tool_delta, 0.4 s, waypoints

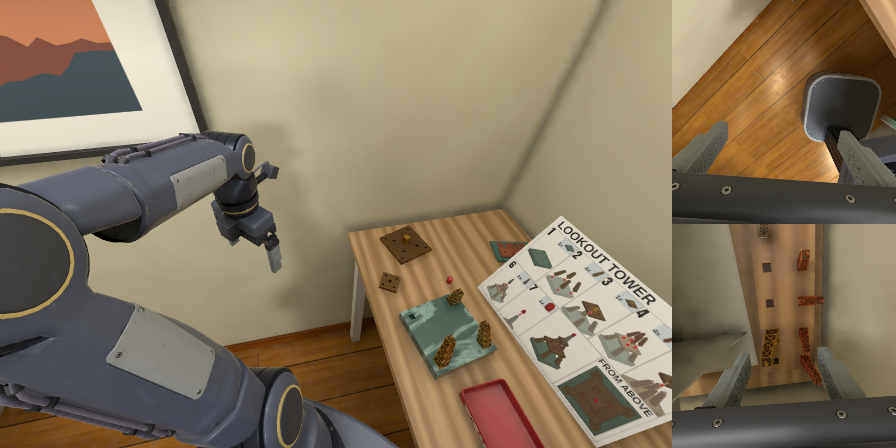R 770 590 -169, 11 99 1, 97 -11 23, 66. L -166 472 393, 0 100 0, 82 0 -58, 110. Base. Camera 801, 0 71 71, 100 0 0

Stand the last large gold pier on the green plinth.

R446495560500500500500 L500499500 B500500501
